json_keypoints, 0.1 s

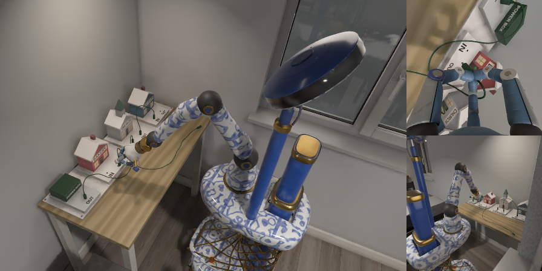R 605 228 136, 65 27 -71, 68 19 71, 1, tips 0 -9 131, 8 2 133, -9 2 133. Base. Camera -134 962 1277, 29 -67 -68, -88 -47 9
{"arm": {"points": [526.3, 194.9, 220.2, 597.6, 225.7, 128.1, 612.0, 229.7, 143.0], "thumb": [0.0, -8.6, 130.7], "index": [7.8, 1.6, 133.5], "middle": [-8.8, 2.1, 133.3]}, "base": [0.0, 0.0, 0.000]}

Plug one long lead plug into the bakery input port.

{"arm": {"points": [531.0, 198.8, 216.6, 602.8, 229.2, 124.8, 616.4, 233.0, 138.9], "thumb": [0.0, -1.9, 126.1], "index": [-9.1, -5.2, 120.2], "middle": [7.0, -3.7, 121.0]}, "base": [0.0, -0.1, 0.000]}
